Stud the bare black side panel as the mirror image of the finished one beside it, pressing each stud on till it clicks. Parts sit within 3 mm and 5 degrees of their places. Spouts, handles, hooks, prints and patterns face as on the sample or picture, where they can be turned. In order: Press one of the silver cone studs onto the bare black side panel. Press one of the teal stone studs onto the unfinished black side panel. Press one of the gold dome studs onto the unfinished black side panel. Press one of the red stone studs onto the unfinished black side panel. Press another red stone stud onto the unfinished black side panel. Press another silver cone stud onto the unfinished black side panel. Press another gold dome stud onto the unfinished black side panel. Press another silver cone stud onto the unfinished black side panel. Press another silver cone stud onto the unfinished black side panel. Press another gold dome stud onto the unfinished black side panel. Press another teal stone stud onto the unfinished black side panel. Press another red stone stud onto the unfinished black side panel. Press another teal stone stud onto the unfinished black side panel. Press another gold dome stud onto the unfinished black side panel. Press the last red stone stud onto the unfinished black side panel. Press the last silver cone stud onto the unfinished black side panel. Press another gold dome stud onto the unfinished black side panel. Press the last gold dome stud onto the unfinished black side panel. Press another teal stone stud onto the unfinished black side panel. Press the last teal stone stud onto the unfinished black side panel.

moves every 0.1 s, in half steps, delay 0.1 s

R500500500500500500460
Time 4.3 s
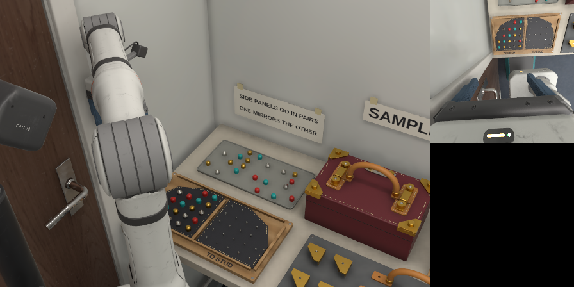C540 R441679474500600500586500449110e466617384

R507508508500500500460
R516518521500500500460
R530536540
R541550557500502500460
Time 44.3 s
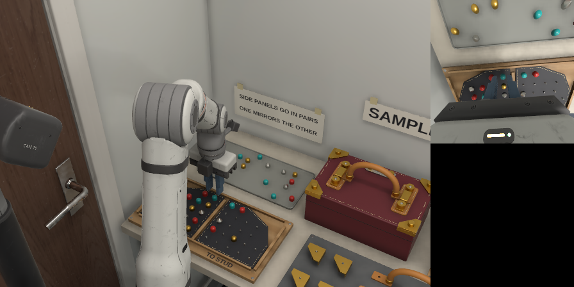C540 R487749499500600499584500446020e473633428

R502510591
R502516578
R503520553
R502520530
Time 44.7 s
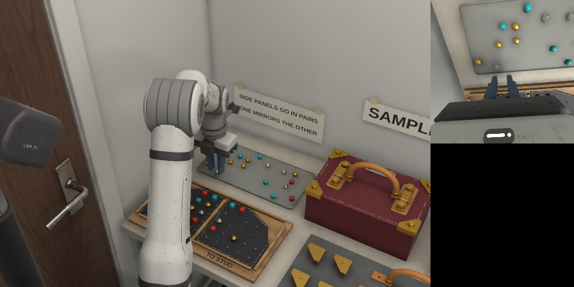C540 R488751519500600499584500446020e474641443

R501514510
hold
R500500500
R500498500
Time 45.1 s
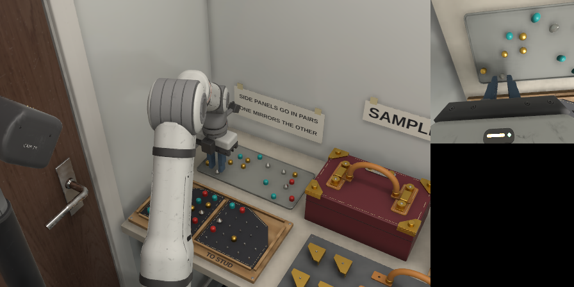C540 R488755523500600500584500446020e475644447

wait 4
R500498497
hold
hold
hold
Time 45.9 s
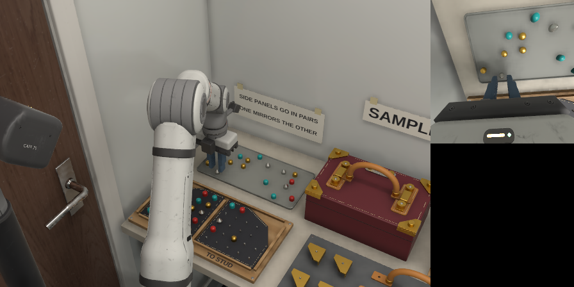C540 R489754522500600500584500446020e475643446

R498512501
R500524503
R500526503
R500516500
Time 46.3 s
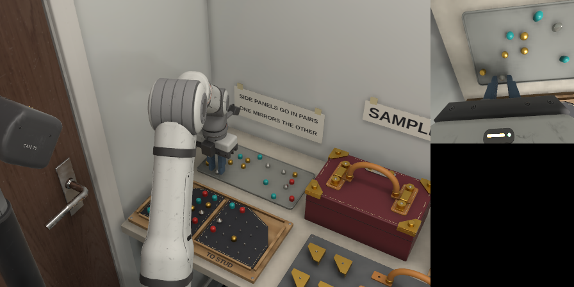C540 R488757523500600500584500446020e475644447

R499506498
hold
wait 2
R500500500500500500480
hold
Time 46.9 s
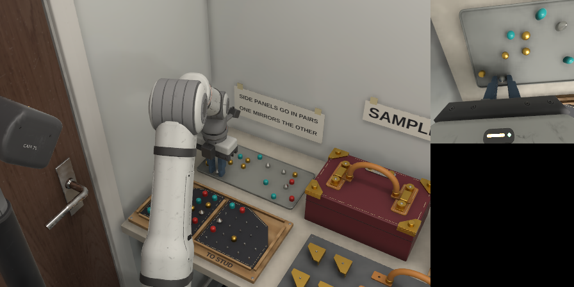C540 R488759523500600500584500446020e475645448

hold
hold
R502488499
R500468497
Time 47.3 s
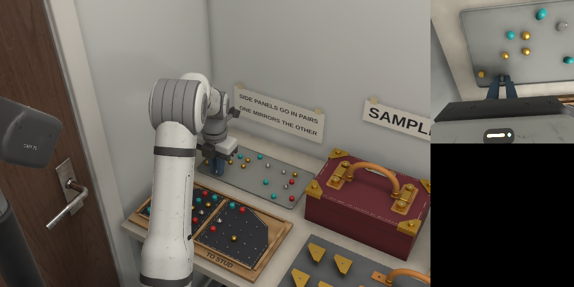C540 R488759523500600500584500446013e475645449

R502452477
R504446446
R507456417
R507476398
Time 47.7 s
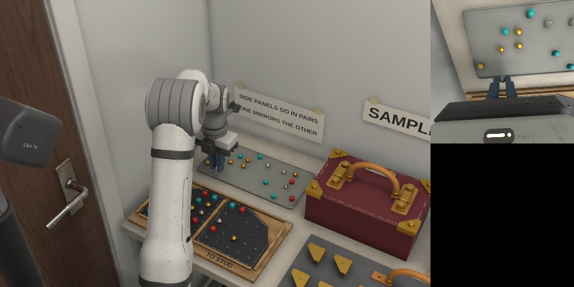C540 R489751518500600500584500446013e474640441

R506492391
R508498390
R509500391
R506500391
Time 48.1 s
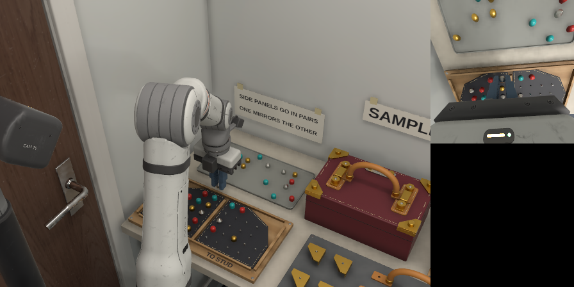C540 R490747495500600501584500446013e473631424

R506500394
R508502400
R506504418
R504506444
